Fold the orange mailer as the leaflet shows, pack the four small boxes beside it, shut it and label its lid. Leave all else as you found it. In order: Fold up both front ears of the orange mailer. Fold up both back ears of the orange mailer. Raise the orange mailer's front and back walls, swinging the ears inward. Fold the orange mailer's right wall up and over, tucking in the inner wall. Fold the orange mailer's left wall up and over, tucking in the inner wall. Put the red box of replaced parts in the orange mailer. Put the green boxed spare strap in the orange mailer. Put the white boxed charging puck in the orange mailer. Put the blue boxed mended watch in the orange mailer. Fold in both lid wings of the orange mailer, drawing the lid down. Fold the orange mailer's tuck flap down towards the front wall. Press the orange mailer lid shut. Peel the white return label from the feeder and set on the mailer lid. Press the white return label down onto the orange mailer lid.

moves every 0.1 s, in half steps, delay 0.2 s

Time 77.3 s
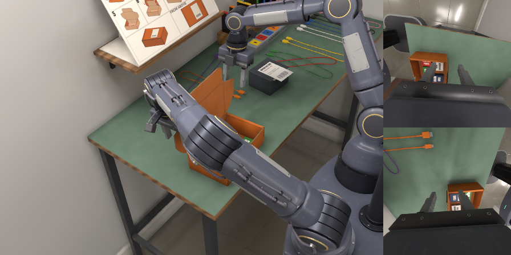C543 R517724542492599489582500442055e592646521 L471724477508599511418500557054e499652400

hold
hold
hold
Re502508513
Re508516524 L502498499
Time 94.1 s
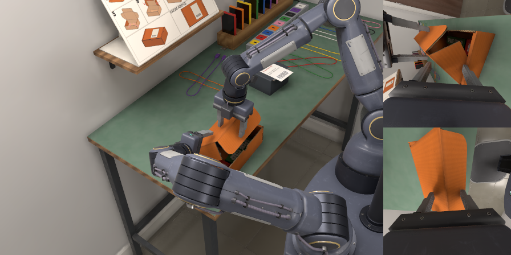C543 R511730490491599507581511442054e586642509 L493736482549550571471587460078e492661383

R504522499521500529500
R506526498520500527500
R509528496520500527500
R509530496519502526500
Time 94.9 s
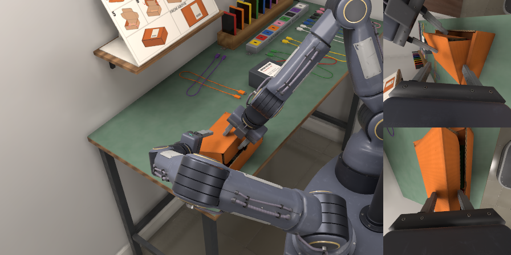C543 R513740489459586530570551450053e588636498 L493736482549550572471587460078e492661383

R518510487474500464504
R519512486475500466500
R516516488479500471500
R513518491484500477500
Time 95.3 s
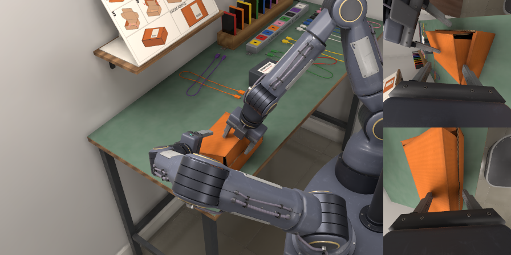C543 R516742488473594519577533445076e587638503 L493736482549550571471587460078e492661383

R510518493486500481500
R506518495
R505518496
R503516498
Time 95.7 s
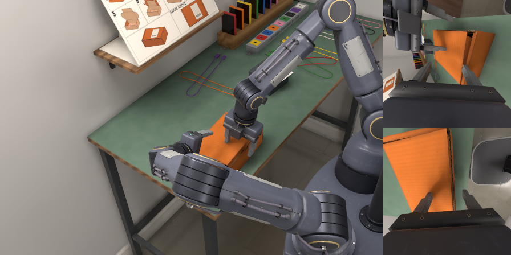C543 R518745486489599508580513442075e582643508 L493736482549550571471587460078e492661383

R503510498
R503506498
hold
hold
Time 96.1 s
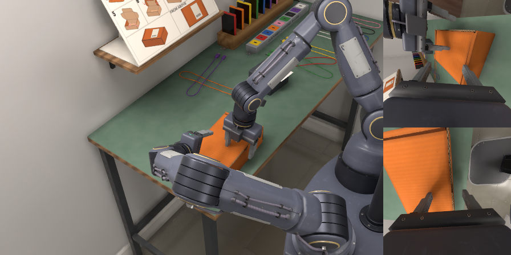C543 R518748486491599507581512442075e581644509 L493736482549550571471587460078e492661383

R504472499498500497460 L497492490497500500460
R510440507493504498500 L493474483498502501460
R534430532476524505500 L487466479499508508460
R560448562457546512500 L489468481500518517460
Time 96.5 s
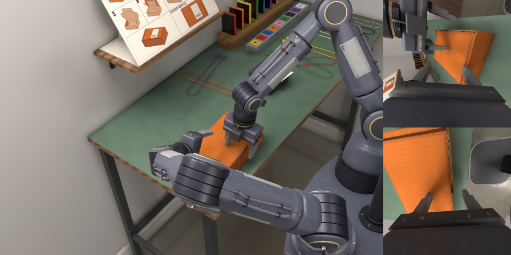C543 R518747486491599507581511442075e582643509 L493735482550550571471587459079e492660383

R577470585445560516500 L488478484499530526460
R580484593440564516500 L489484485499536533474
R579492591439566515500 L490492490499540536500
R575490593439566515500 L492496493500542537500
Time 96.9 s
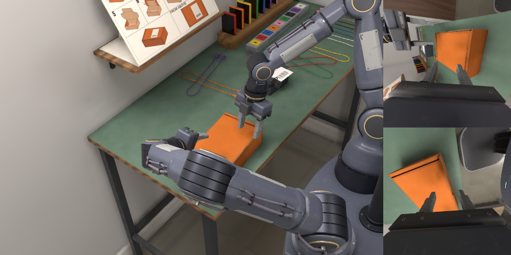C543 R530735499481596480557495418042e612639516 L489729477553557563454582465040e496656383

R575490596439566515500 L493498498500542537500
R577488600439566515500 L494498499500542537500
R575488599442566515500 L494498499501542536500
R573488600442566515500 L493498500501542536500
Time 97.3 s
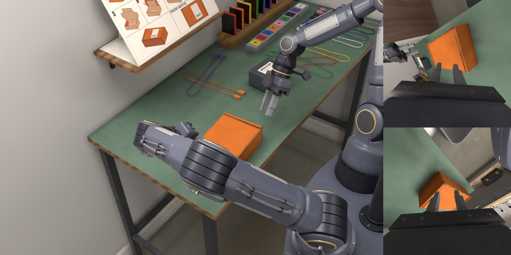C543 R543734516459581458522464409035e626639517 L487728476552569549429568480028e496655387

R573494600440564516500 L493498500500542537500
R575500603440564516500 L493498500500542537500
R576508608440566516500e544548547 L491498501500542537500
R576514608442564515500 L491498501500540537500
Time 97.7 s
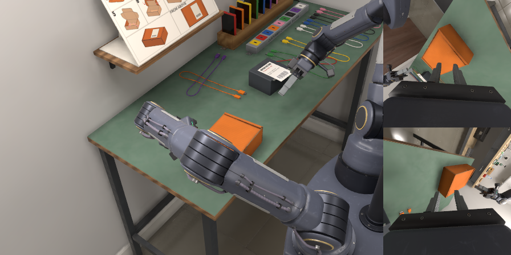C543 R558731537430556455489430430035e634643520 L486728476545582535412547505028e497654392

R577518610442564515500 L491498501500540537500
R576518608442564515500 L490496503500540534500
R563526607443564514500 L490496503499538533500
R543534597451556514500 L491496501501534529500
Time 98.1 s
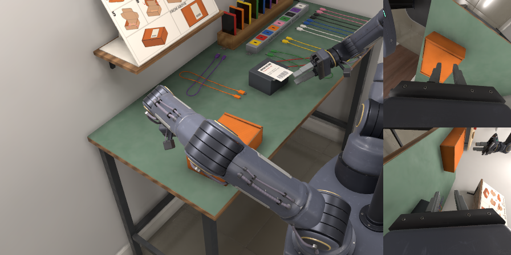C543 R574734560409531474476407474035e643653530 L484728477531592523408523532028e500651396

R507538564467538509500 L493498500500528524500
R473534524 L494498499501520519500
R468518501 L496498498500510510500
L498498497501504504500
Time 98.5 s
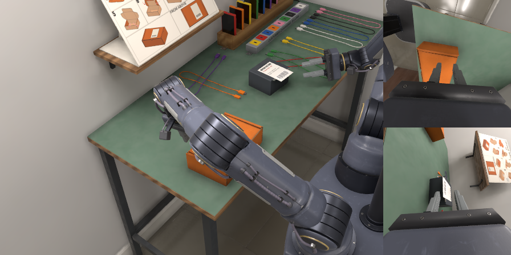C543 R583741580402518504483403517035e648665537 L482727478514597517417503555028e502649398

R498498497
hold
R499498496500500500500
L500500497
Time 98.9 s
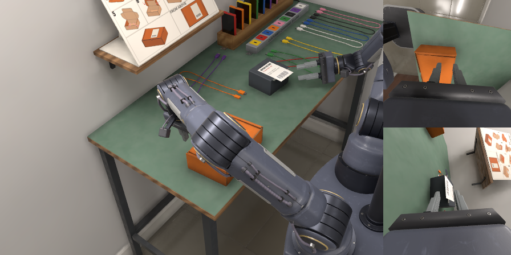C543 R580743580402518504483403517035e648666538 L481727478512598517419500558028e503648398

R500498497
L502502496
hold
L499500496
hold
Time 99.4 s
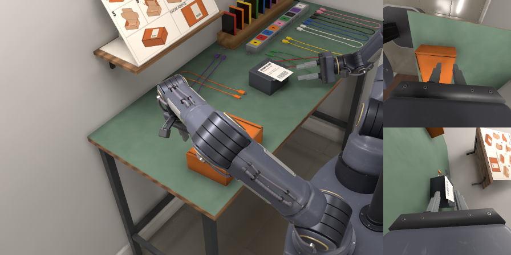C543 R580743580402518504483403517035e648666538 L481727478512598517418500558028e503648398

hold
R483502497
R466504498
R457506499
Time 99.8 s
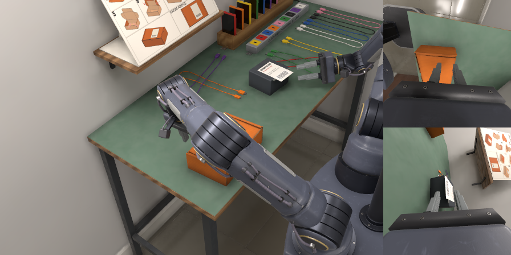C543 R580743580402518504483403517035e648666538 L481727478512598517418500558028e503648398

R462504498
R466504498
R470502497500500500476
R482500499
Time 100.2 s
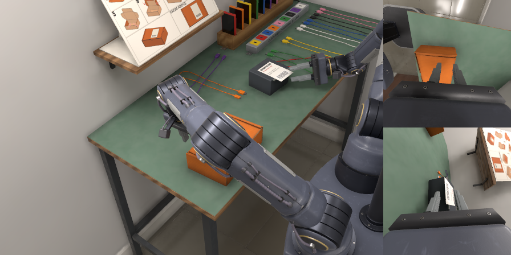C543 R572745580402518504483403517035e645667540 L481727478512598517418500558028e503648398

R494496499500500500464
R500492497
R500490497
L500498497
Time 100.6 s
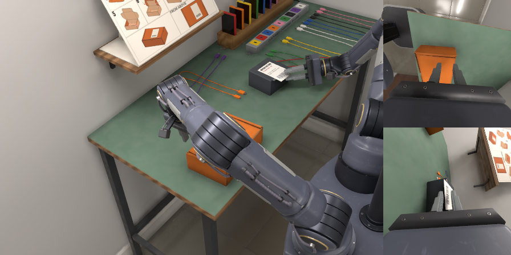C543 R568745580402518504483403518011e644668541 L481727478512598517418500558028e503648398

hold
hold
R516474481
R532448466
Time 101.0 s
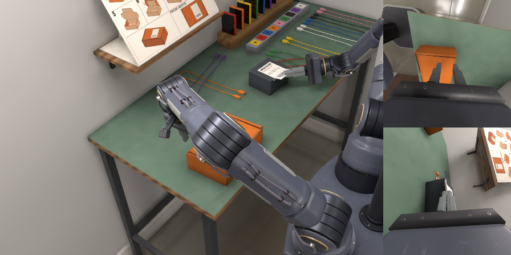C543 R568744580402518504483403517000e644667541 L481727478512598517418500558028e503648398

R546430451
R545428440
R519442427500496500500
R485458415500494500500
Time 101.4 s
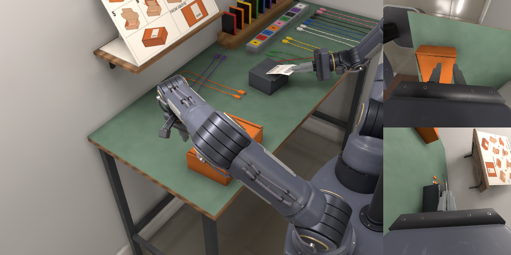C543 R575734573402518504483403517000e645658534 L481727478512598517418500558028e503648398

R451478409500494500500
R434492412501494502500
R427502417501492502500
R427502420500492500500
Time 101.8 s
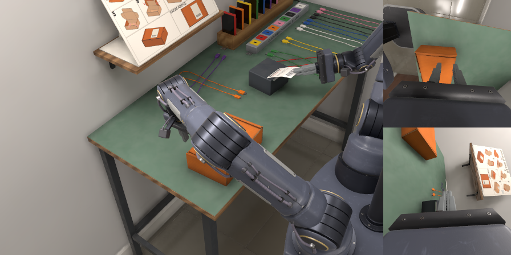C543 R568727554402518500482403517000e642647522 L481727478512598517418500558028e503648398

R426502415500494500500
R426500415500494500500
R427502417500494500500e486510518
R426502415500494500500e484516526
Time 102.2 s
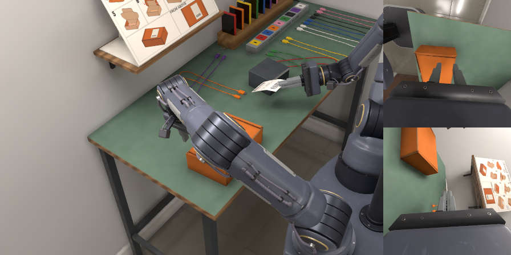C543 R554728540402518496482403516000e640646523 L481727478512598517418500558028e503648398

R427502417500494500500
R427502417500492500500
R427502417500492500500
R427502417500494500500
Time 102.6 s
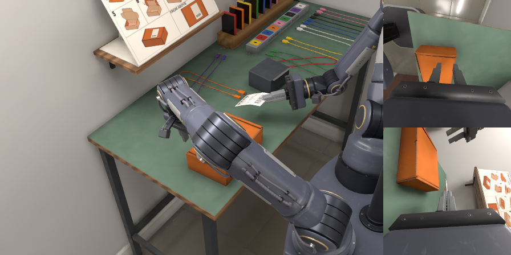C543 R537728521402518491481403515000e634650530 L481727478512598517418500558028e503648398

R427506417500496500500
R432512421500496500500
R450526435502496499500
R471538454e428554537
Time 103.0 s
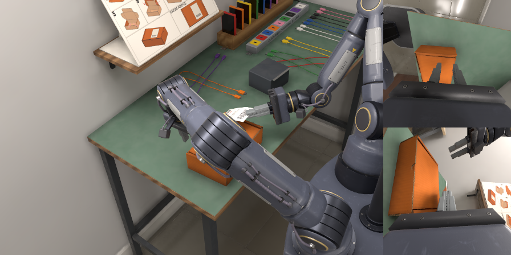C543 R522730503402518487480403514000e617657538 L481727478512598517418500558028e503648398

R492542471500500500500
R504540482
R509534489
R510530490
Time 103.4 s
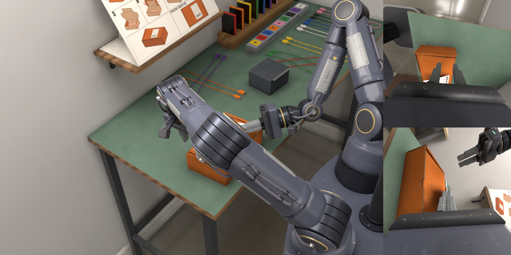C543 R518737497403518486480403514000e607666544 L481727478512598517418500558028e503648398

R506518495
hold
hold
hold
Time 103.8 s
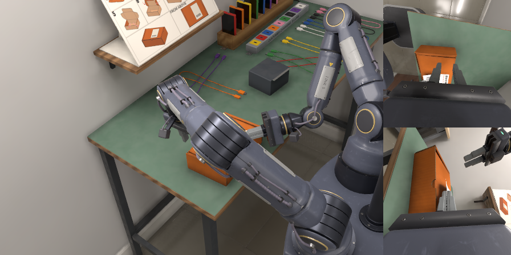C543 R519742495403518486480403514000e603673547 L481727478512598517418500558028e503648398

hold
hold
R500498497
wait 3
L522510526495500504484
L543524555490500507500
L562536581487500509500
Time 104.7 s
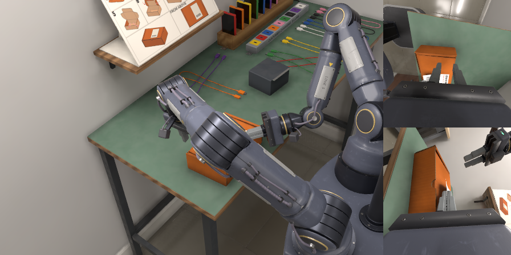C543 R519742495403518486480403514000e603673547 L481727478512598517418500558028e503649400

L569540591485500511500
L572542596484500512500
L570544593484498512500
L549548564490498510500
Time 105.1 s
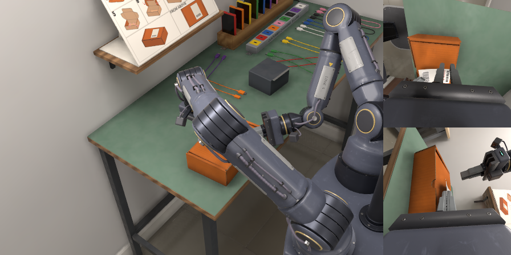C543 R519742495403518486480403514000e603673547 L492734492506599509418500558012e504651414

L529550536
L507538510498500501500
L503526500
L500518497
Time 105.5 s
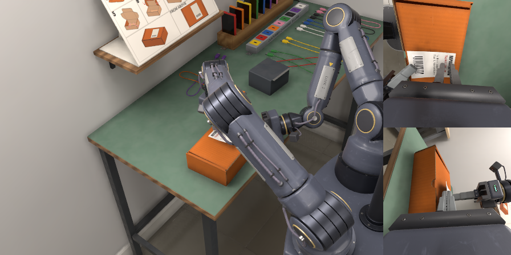C543 R519742496403518486480403514000e603673547 L502745507500600500418500557012e508659434

L500520497
hold
hold
R500496497500500500513
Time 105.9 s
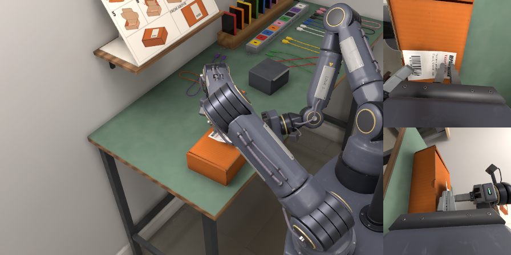C543 R519742496403518487480403514000e603673547 L502746507499600500418499557012e508659435

hold
R503492498
R509490499
R535486504
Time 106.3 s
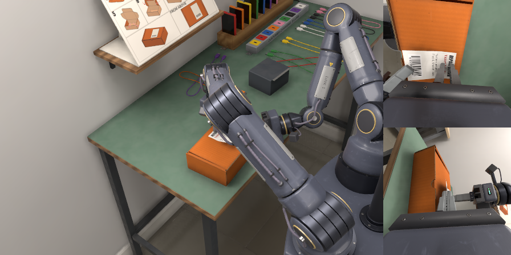C543 R519742496403518487480403514007e603672547 L502746507499600500418499557012e508659435

R561482515498500497500 L502516496499500498516
R565470552495500494500e613430465 L505494494
R553462580492500489537e627408433 L513470488e500488483
R552456598489500485500e613400408 L544464468
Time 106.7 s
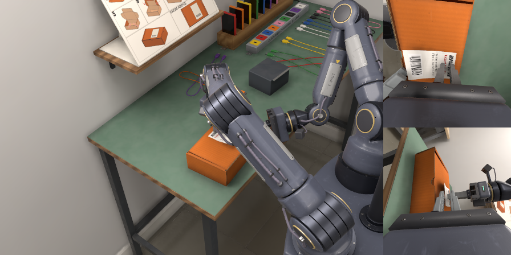C543 R525740497403519487480403514013e610668546 L502746507499600500418499557012e508659435

R551456597488500484500e577410399 L567476449
R546458597488500484500 L557506456
R541462591489500485500 L530528476
R535468576491500487500 L510534490
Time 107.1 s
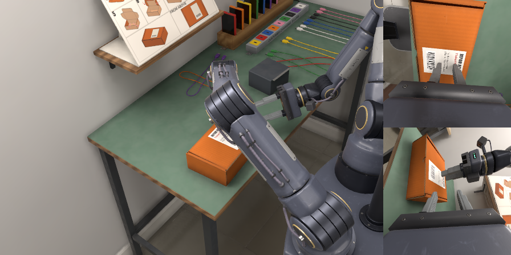C543 R536731516405527485471407521050e632648528 L510741502500600500418500557028e510653429

R526478550493498490500 L504526495
R513488525 L500518497
R505496506499500498500 L500518497
hold
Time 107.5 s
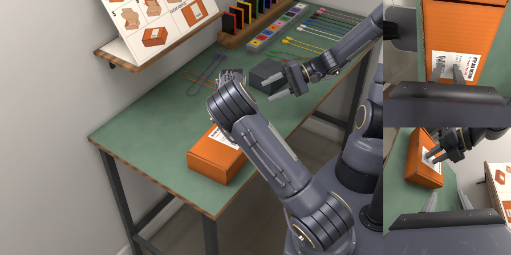C543 R544725533408535482461412526050e635640516 L514746499500600500418500557028e510653429

hold
L500518497499500498500
hold
R499498498
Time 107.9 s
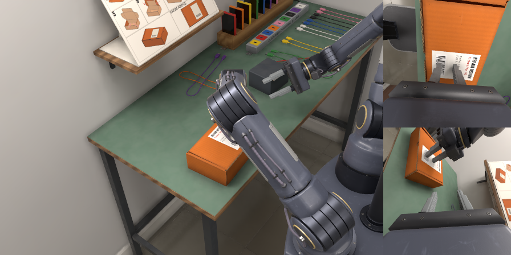C543 R544725533408535482461412527050e635640516 L514747499499600500418499557027e510653429

R497498500
hold
hold
hold
L501486494
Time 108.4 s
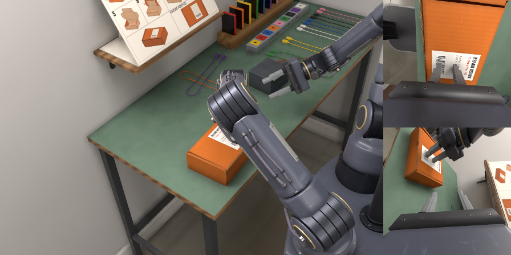C543 R544724533408535483461412527050e635640517 L514747499499600501418498557027e511653429

L499456488498500497533
L482436459
L467438420
L455456394
L450474388
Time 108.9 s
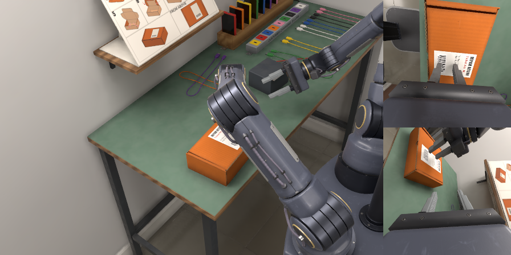C543 R544725534408535482461412527050e635640516 L513740496500600500418500557028e511650424

L449484386
L449484386
L448484384
L453484391
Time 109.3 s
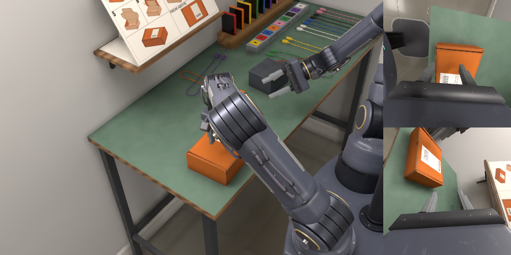C543 R544724533408535482461412527050e635640516 L503733474500600500418500557060e512642403

L462488411
L473490436
L485496466
hold
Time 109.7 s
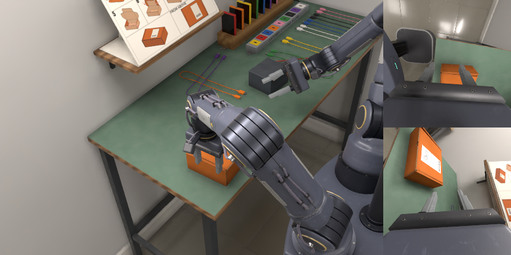C543 R544724533408535482461412527050e635640516 L493730452500600500418500557060e518637386

hold
hold
L502498499
hold
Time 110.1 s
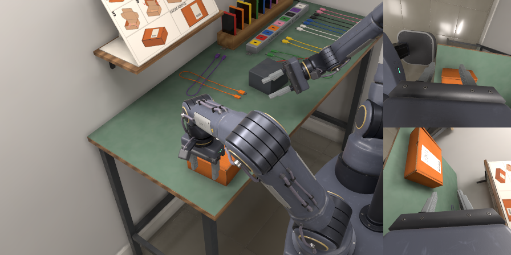C543 R544724533408535482461412527050e635640516 L491730448500600500418500557060e519637383

L502498499
L502498499
hold
L502498499
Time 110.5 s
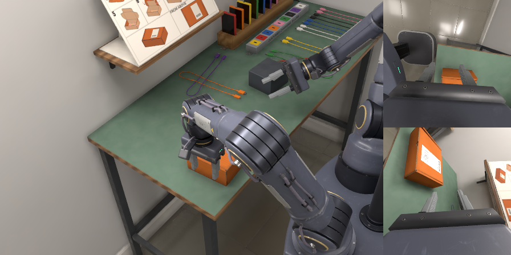C543 R544724533408535482461412527050e635640516 L491729448500600500418500557060e519637384

hold
hold
hold
hold
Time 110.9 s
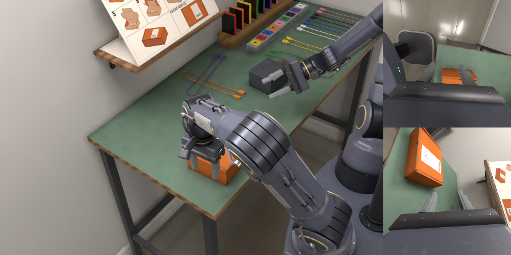C543 R544724533408535482461412527050e635640516 L491729448500600500418500557060e519637384

done
